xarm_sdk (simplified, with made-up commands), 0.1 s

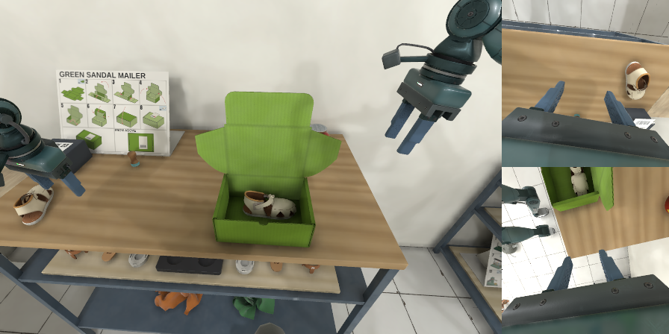R 530 -259 260, 0 16 -99, 100 -1 0, 50. L 479 475 131, 20 5 -98, 12 99 8, 75. Base. Head 4 38. Camera 115 6 496, 79 6 -61, 7 -100 0
right.set_servo_cartesian([529.5, -258.8, 260.3, -180.0, -9.2, 89.6])
right.set_gripper_position(387)
left.set_servo_cartesian([478.6, 474.6, 131.0, 175.6, 10.9, 172.0])
left.set_gripper_position(581)
base.move(0.0, 0.0, 0.0)
head.move(4.1, 37.8)

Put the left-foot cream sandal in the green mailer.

right.set_servo_cartesian([529.7, -258.5, 260.3, -180.0, -9.2, 89.6])
left.set_servo_cartesian([479.7, 527.7, 124.0, 177.0, 11.6, 181.8])
head.move(4.0, 37.8)
